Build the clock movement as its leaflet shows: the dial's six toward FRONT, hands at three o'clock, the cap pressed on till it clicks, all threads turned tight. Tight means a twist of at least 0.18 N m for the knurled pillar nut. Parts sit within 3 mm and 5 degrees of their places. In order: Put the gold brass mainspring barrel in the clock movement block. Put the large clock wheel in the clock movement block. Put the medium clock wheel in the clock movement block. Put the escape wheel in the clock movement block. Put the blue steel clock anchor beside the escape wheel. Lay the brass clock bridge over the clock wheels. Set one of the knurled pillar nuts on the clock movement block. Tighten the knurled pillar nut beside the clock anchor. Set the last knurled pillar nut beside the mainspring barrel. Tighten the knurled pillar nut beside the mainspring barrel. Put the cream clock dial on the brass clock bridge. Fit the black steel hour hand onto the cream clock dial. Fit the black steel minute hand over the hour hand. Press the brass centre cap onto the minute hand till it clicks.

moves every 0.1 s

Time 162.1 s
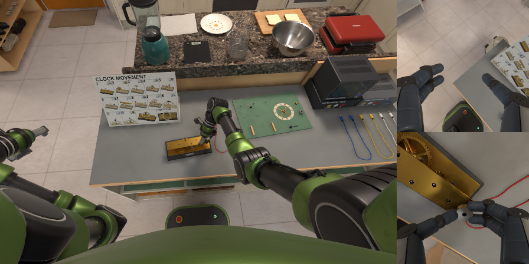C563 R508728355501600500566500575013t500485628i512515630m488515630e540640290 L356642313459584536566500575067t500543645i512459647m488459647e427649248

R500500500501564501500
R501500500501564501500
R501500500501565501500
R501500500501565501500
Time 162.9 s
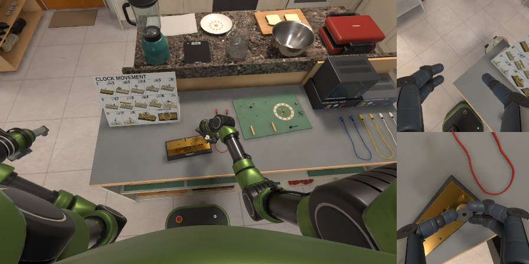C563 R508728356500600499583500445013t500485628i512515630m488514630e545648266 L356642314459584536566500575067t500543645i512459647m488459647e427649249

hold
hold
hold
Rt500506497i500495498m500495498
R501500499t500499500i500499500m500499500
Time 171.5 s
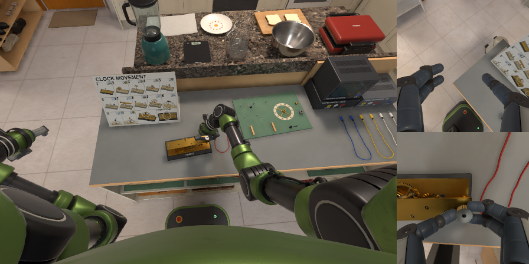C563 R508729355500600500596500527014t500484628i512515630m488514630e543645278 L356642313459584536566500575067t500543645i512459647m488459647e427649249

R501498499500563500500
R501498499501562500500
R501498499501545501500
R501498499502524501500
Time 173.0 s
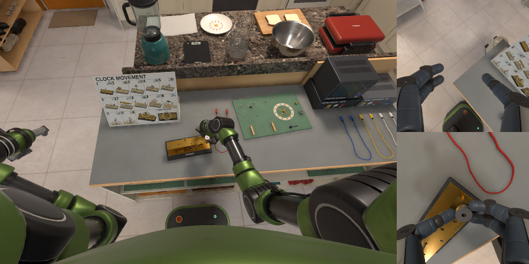C563 R508728356500600500581500442020t500481629i512518630m488517630e546649265 L356642314459584536566500575067t500543645i512459647m488459647e427649249

Rt500495500i500506500m500507500
Ri500504500m500504500
Rt500499500
hold
R501499499500492500500
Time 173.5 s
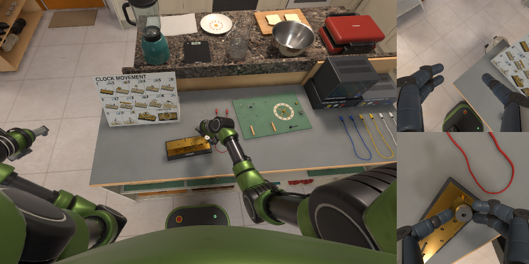C563 R508728356500600500581500442029t500477629i512522630m488522630e546649265 L356642314459584536566500575067t500543645i512459647m488459647e427649249

R501500498500472500500
R501499499500453500500
R500499499500442500500
R500499500500438500500
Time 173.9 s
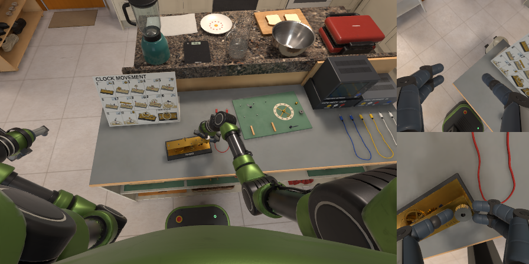C563 R508728356501600500599499484029t500477629i512522630m488522630e545647272 L356642314459584536566500575067t500543645i512459647m488459647e427649249

R500499499499437500500
R501499499499437500500
R501498498499437500500
R501499498499437500500
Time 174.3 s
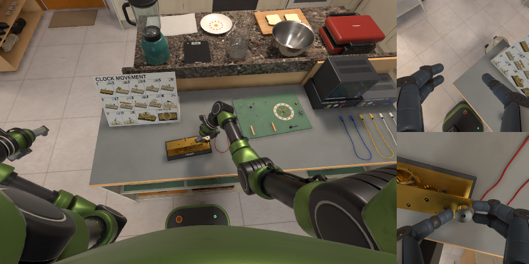C563 R508728355500600501587499550029t500477629i512522630m488522630e541642286 L356642314459584536566500575067t500543645i512459647m488459647e427649249

R501499498499437500500
R501499498499437500500
R501498498499437499500
R501498498499437499500
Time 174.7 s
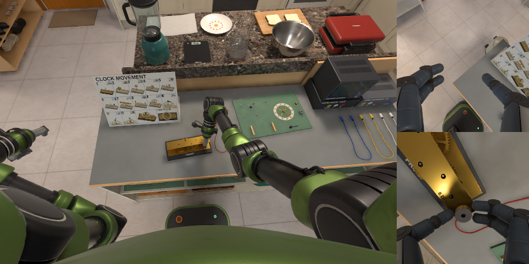C563 R508728355499600501518499598028t500477629i512522630m488522630e535636297 L356642313459584536566500575067t500543645i512459647m488459647e427649248

R502498498499437499500
R502499498500437499500
R501499499500437499500
R501499498500437499500
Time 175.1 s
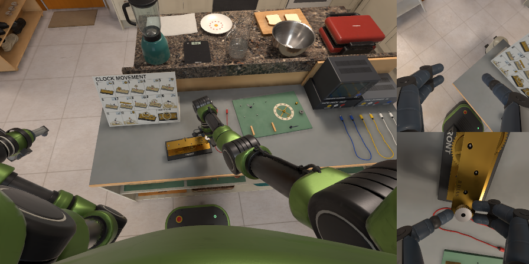C563 R509728355499600500444499583028t500477629i512522630m488522630e530634298 L356642313459584536566500575067t500543645i512459647m488459647e427649248

R502499499500437499500
R502499499501437499500
R502500499501437499500
R501500499501437499500
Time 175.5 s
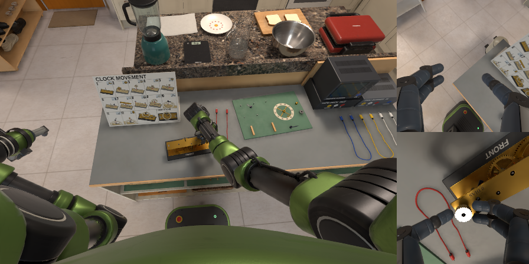C563 R509728355499600500402499519028t500477629i512522630m488522630e530639288 L356642313459584536566500575067t500543645i512459647m488459647e427649249

R501499500501437500500
R501499500501437500500
R501499500501437500500
R501500499501437500500
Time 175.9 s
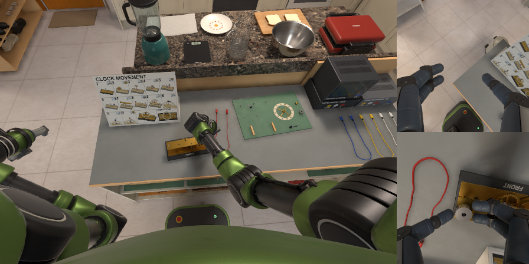C563 R509728356500600499416499445028t500477629i512522630m488522630e535645275 L356642314459584536566500575067t500543645i512459647m488459647e427649249

R500500499501437501500
R500499499501438501500
R500499500502442501500
R500499500502447502500
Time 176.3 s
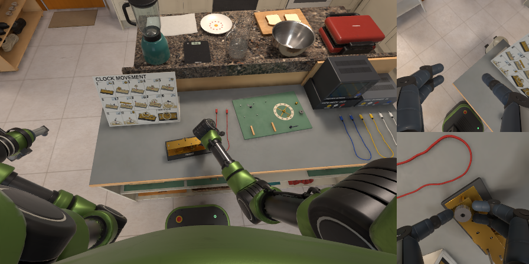C563 R508728356501600498478499403028t500477629i512522630m488522630e542648265 L356642314459584536566500575067t500543645i512459647m488459647e427649249

R501499501502463502500
R501499501
hold
hold
